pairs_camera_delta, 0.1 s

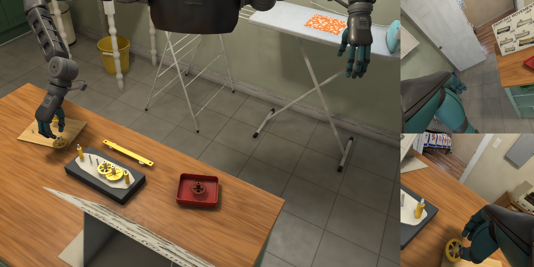R -500 -5 1191, -3 73 68, -52 57 -64, 21, tips 15 29 124, 23 65 125, 7 65 125, -10 40 66. L 434 -211 1026, -3 73 68, 3 -68 73, 96, tips 15 12 123, 21 -106 124, 4 -106 125, -13 -107 122. Base. Camera 906, 3 -73 -68

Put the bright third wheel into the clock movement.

R: position x=+1 y=+13 z=+14 rotation rx=-0.1 ry=+0.0 rz=+0.0 grip=-5 thumb thumb_x=+0 thumb_y=+4 thumb_z=-1 index index_x=+0 index_y=-2 index_z=+0 middle middle_x=+0 middle_y=-2 middle_z=-1 ring ring_x=+0 ring_y=+0 ring_z=-1 | L: position x=+0 y=+0 z=+0 | base forward=+0 left=+0 turn_left=+0.0
